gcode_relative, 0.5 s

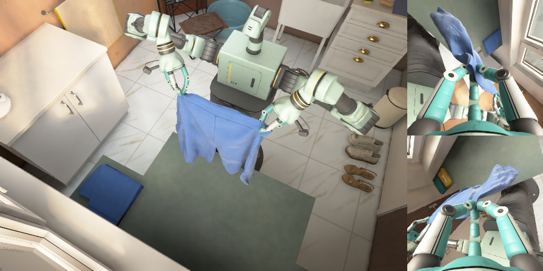R 427 -146 1436, 29 43 -85, -84 -32 -45, 2, tips 0 -7 147, 5 8 147, -9 5 147. L 430 190 1436, 30 -43 -85, 95 6 30, 0, tips 0 9 148, 6 -6 149, -4 -6 148. Base. Camera 932 217 2183, -44 -23 -87, -46 89 0

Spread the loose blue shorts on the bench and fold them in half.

T1 G91 G1 X3.0 Y-3.7 Z-1.3 A0.1 B0.1 C0.0 S40.9
T2 G91 G1 X3.0 Y-3.6 Z-0.4 A0.2 B0.1 C0.0 S46.9
M100 (base) -11.7 8.8 0.0
